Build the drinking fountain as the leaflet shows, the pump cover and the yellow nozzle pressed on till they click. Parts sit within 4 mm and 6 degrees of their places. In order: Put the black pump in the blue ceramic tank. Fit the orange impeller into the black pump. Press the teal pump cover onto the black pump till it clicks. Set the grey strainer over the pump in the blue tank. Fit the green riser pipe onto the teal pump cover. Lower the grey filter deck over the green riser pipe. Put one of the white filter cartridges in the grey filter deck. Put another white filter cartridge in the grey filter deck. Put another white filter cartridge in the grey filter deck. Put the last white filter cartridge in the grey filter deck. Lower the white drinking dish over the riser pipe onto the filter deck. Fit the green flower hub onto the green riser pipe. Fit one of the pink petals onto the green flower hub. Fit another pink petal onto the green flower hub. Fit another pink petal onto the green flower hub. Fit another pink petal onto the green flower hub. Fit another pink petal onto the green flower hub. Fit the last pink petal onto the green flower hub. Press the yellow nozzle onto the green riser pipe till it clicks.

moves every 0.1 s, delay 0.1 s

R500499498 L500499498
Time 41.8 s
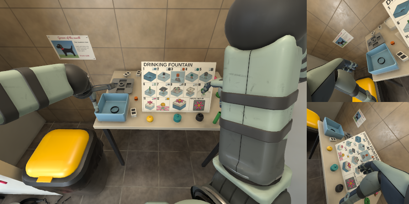C547 R564598346500600500452500588081t513490603i518589604m503590605r489590602e537512296 L442599341500600499548499413081t513510603i518411604m503411605r489410602e440521256 E471547

L500500498
R499500499e501498504 Le499499503
R499500499e502495507 Le499496505
Re503492510 L499500499e499493507
Re504491512 Le498492508
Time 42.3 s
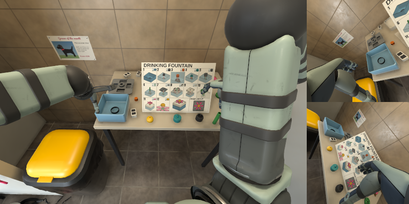C547 R564599346500600500452500588081t513490603i518589604m503590605r489590602e537513297 L442600341500600499548499413081t513510603i518411604m503411605r489410602e440522257 E471547

Re504490513 Le498491508
Re505490512 Le499491508
Re505490512 Le499491508
Re504492511 Le499492508
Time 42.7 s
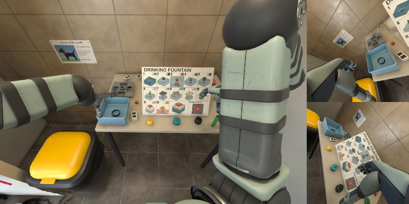C547 R564607346500600499452501588081t513490603i518589604m503590605r489590602e539516302 L442608341500600499548499412081t513510603i518411604m503411605r489410602e439525260 E471547

R499499498e504493510 Le499494507
R499498498e503495507 L500499499e499496505
Re501497504 Le500498503
hold
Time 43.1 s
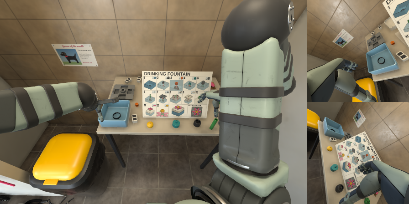C547 R564613346500600500452501588081t513490603i518589604m503590605r489590602e541518306 L442615341500600499548499413081t513510603i518411604m503411605r489410602e439528262 E471547

hold
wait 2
Li501500500r500513501
Li502500500m501500500r500537494
Lm502500500r502553471
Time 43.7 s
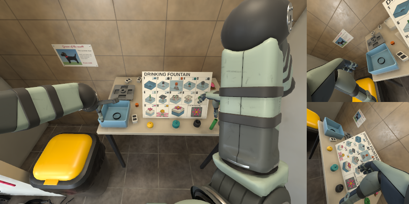C547 R564614346500600499452501588081t513490603i518589604m503590605r489590602e541518306 L442615341500600499548499412081t513510603i518411604m503411605r489412602e439528262 E471547

Lr502542456
hold
hold
Lr500501494
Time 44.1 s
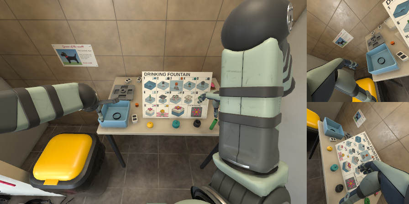C547 R564614346500600499452501588081t513490603i518589604m503590605r489590602e541518306 L442615341500600499548499412081t513510603i520411604m505411605r491466564e439528262 E471547

Lr500500496
hold
Ri501500500r500487501
Ri502500500m501500500r500463494
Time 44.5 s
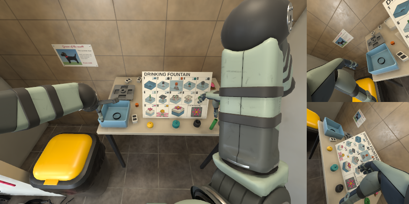C547 R564614346500600499452501588081t513490603i518589604m503590605r489590602e541518306 L442615341500600499548499412081t513511603i520411604m505411605r491466557e439528262 E471547

Rm502500500r502447471
Rr502458456
Rr502481462
Rr501496481
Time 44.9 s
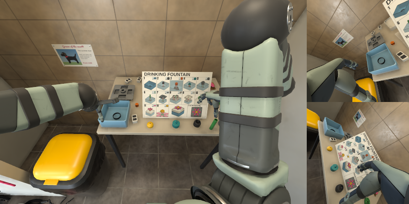C547 R564614346500600499452501588081t513490603i520589604m505590605r491537578e541518306 L442615341500600499548499412081t513511603i520411604m505411605r491466556e439528262 E471547

Rr500499494
Rr500500496 E501500
Rr500500497 E514505
E542515
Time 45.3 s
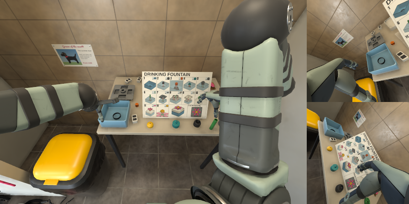C547 R564614346500600499452501588081t513489603i520589604m505590605r491533558e541518306 L442615341500600499548499412081t513511603i520411604m505411605r491466556e439528262 E471547

E573527
E594534
E595534
E574526
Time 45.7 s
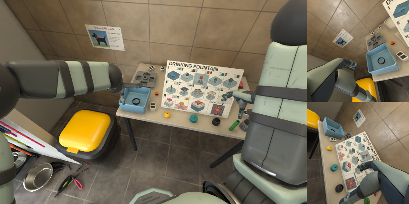C552 R591612327500600499476501597081t513489603i520589604m505590605r492534556e559517294 L472613354500600499525499403081t513511603i520411604m505411605r491466556e449526278 E485552

hold
hold
hold
hold
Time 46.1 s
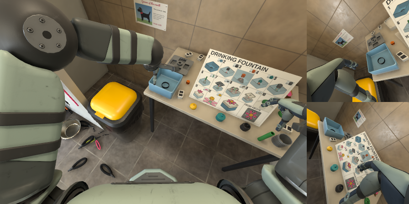C558 R612610303500600499501501600081t513489603i520589604m505590605r492534556e573515279 L504611358500600499499499400081t513511603i520411604m505411605r491466556e463524291 E500557

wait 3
B500500499
B502501494
B504502486
B506503478
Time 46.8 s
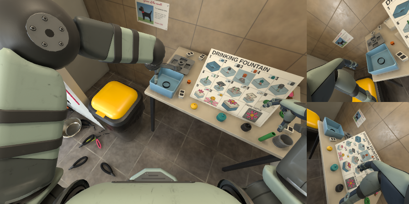C558 R613610302500600499502501600081t513489603i520589604m505590605r492534556e574515278 L504611358500600499499499400081t513511603i520411604m505411605r491466556e463524291 E500557

B508505470
B510506463
B512506457
B513507451
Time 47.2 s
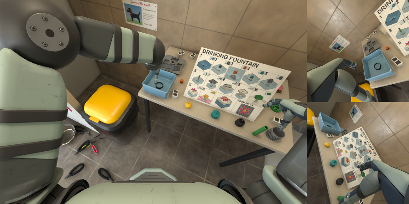C558 R613610302500600499502501600081t513489603i520589604m505590605r492534556e574515278 L504611358500600499499499400081t513511603i520411604m505411605r491466556e463524291 E500557

B515508444
B517508438
B518509434
B519510430
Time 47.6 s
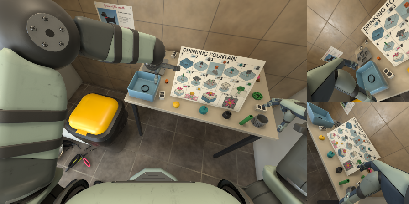C558 R613610302500600499502501600081t513489603i520589604m505590605r492534556e574515279 L504611358500600499499499400081t513511603i520411604m505411605r491466556e463524291 E500557

B520510426
B521510423
B522511420
B522511419
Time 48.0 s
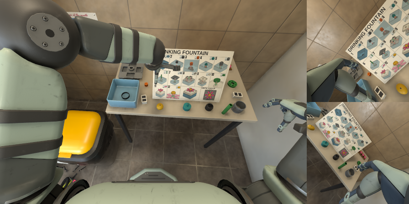C558 R613610302500600499502501600081t513489603i520589604m505590605r492534556e574515278 L505611358500600499499499400081t513511603i520411604m505411605r491466556e464524291 E500557

B522511419
B522511419
B522511419
B522511420
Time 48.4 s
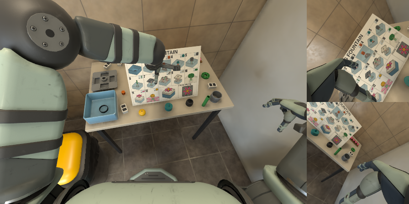C558 R613610302500600499502501600081t513489603i520589604m505590605r492534556e574515278 L504611358500600499499499400081t513511603i520411604m505411605r491466556e463524291 E500557

B521510423
B521510426
B520510429
B518509433
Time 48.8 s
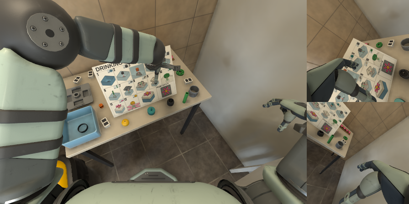C558 R613610302500600499502501600081t513489603i520589604m505590605r492534556e574515278 L504611358500600499499499400081t513511603i520411604m505411605r491466556e463524291 E500557

B516508439
B515508445
B513507450
B512506456
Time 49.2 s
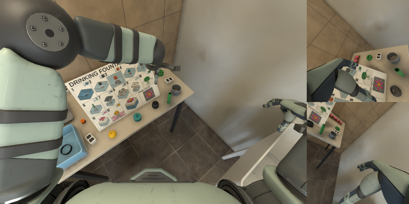C558 R613610302500600499502501600081t513489603i520589604m505590605r492534556e574515278 L504611358499600499499499400081t513511603i520411604m505411605r491466556e463524291 E500557

B510505463
B508505470
B506504478
B504502485
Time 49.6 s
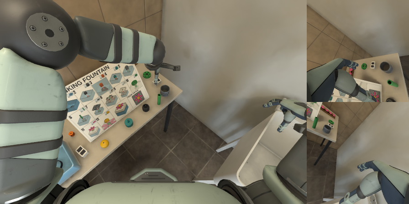C558 R613610302500600499502501600081t513489603i520589604m505590605r492534556e574515278 L504611358499600499499499400081t513511603i520411604m505411605r491466556e463524291 E500557

hold
hold
hold
hold
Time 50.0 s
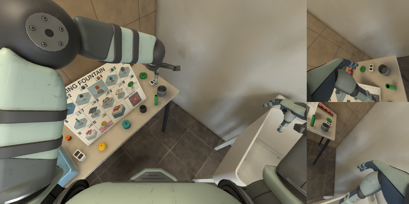C558 R613610302500600499502501600081t513489603i520589604m505590605r492534556e574515278 L504611358500600499499499400081t513511603i520411604m505411605r491466556e463524291 E500557

hold
L496507497501504500500t500498501i500505501m500502500
L493515495501508500500t500494501i500509501m500506500
L489523493500511499500t500491501i500511501m500509500
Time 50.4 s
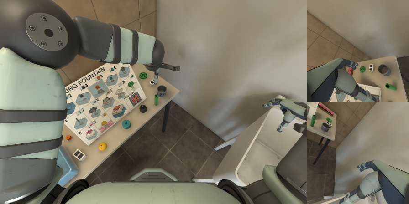C558 R613610302500600499502501600081t513489603i520589604m505590605r492534556e574515278 L504613358499600500496500400081t513510603i520412605m505411605r491466556e462524291 E500557

L486529492500514499500i500505500m500511500
L485533491501517500500t500495500i500504500m500505500
L485534491501518500500t500495500i500503500m500505500
L485535490500518500500t500493501i500504500r500500499
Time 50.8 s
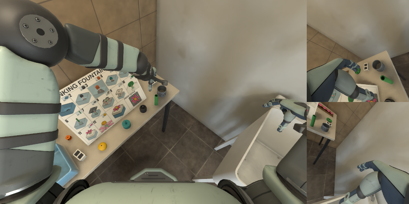C558 R613610302500600499502501600081t513489603i520589604m505590605r492534556e574515278 L499625355500600500475500403067t513501604i520422605m505422605r491466556e455528296 E500557

L485536490500518500500t501477499i500511500m500511499r500500498
L485535491500518500500t500498500i501500500m500501500r500500499
L485535490500517500500t500504499i500498500
L486532491500516500500r500500501
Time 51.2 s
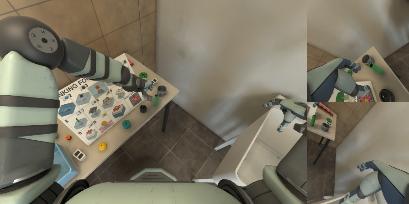C558 R613610302500600499502501600081t513489603i520589604m505590605r492534556e574515278 L493641351500600500450500414045t513487605i520430606m505429605r491466555e446536302 E500557

L487529492500515500500
L490523494500512500500i500499500
L493516495500509500500
L496508496
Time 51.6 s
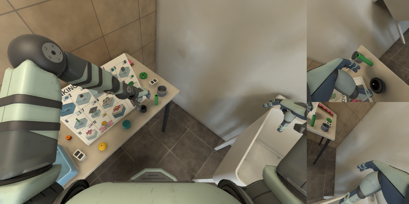C558 R613610302500600499502501600081t513489603i520589604m505590605r492534556e574515278 L488654348500600500432500427060t513497604i520425606m505424605r491466555e441546306 E500557

hold
hold
hold
hold
hold
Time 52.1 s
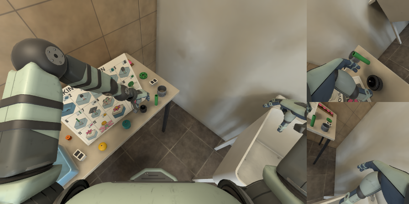C558 R613610302500600499502501600081t513489603i520589604m505590605r492534556e574515278 L487656347500600500429500429060t513497604i520425606m505424605r491466556e440548306 E500557

L499499499
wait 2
L498507497
L497517496
L497523496501500501500
L498525497
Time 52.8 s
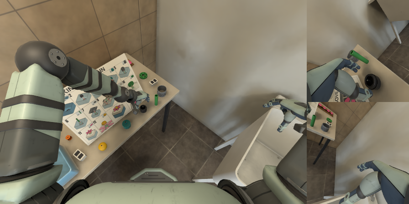C558 R613610302500600499502501600081t513489603i520589604m505590605r492534556e574515278 L487659347500600500429500429060t513497604i520425606m505424605r491466556e440551307 E500557

L499522499
L499517499
L499509499
hold
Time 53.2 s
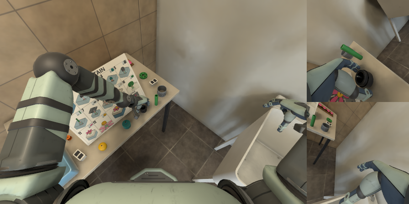C558 R613610302500600499502501600081t513489603i520589604m505590605r492534556e574515278 L486669346499600500429500429060t513497604i520425606m505424605r491466556e442559309 E500557

hold
Lt500496500i500501500m500502500
Lt500493500i500504500m500505500
Lt500490500i500507500m500509500
Lt500494500i500510500m500511500
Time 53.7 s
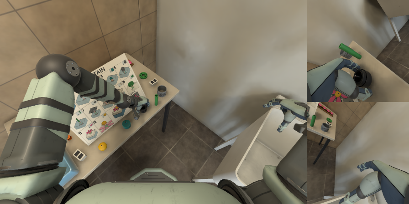C558 R613610302500600499502501600081t513489603i520589604m505590605r492534556e574515278 L486670346499600500429500429056t513494604i520426606m505426605r491466556e442559309 E500557

Lt500495500i500510500m500505500
Lt500496500i500504500m500505500
Lt499500500i500504500
Lt500493499i500504499m500504499r500500499
